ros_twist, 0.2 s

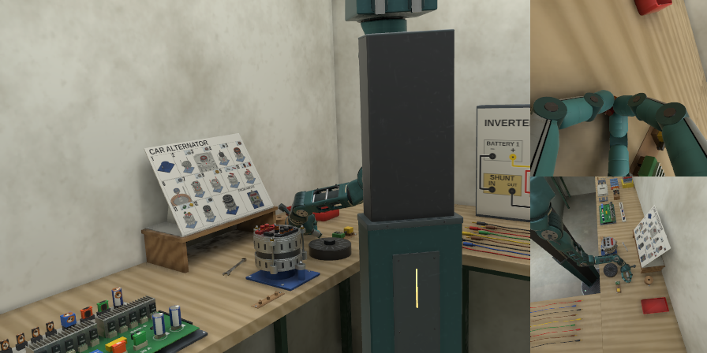R 427 163 23, 72 -50 -49, -30 -85 44, 3, tips 0 -14 151, 3 2 150, -11 6 151. Base. Camera -1363 408 552, 98 -5 -18, -6 -100 -6

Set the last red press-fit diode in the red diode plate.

twist: {linear: {x: 0.000, y: 0.000, z: 0.005}, angular: {x: 0.00, y: 0.00, z: 0.00}}
gripper: {position: 0.000}
thumb: {thumb_x: 0.000, thumb_y: 0.000, thumb_z: 0.000}
index: {index_x: 0.010, index_y: 0.004, index_z: 0.004}
middle: {middle_x: 0.000, middle_y: 0.000, middle_z: 0.000}
cmd_vel: {linear: {x: 0.000, y: 0.000}, angular: {z: 0.00}}
